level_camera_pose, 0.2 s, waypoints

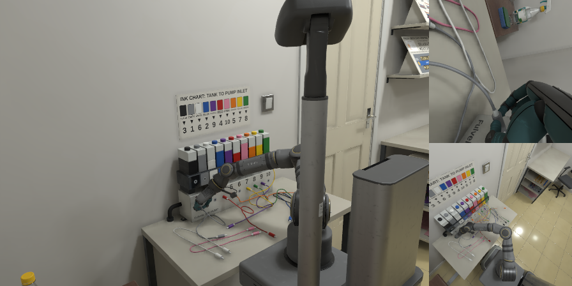R -93 630 1233, -28 87 40, -82 0 -57, 3, tips 15 27 90, 16 47 91, 5 38 53. Base. Camera 696, -1 26 96, 100 5 0
R477658558472587540418500443003t500500500i500500500m500500500 B500500500

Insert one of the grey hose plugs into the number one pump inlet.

R476658559472587540418500443000t501512495i502488493
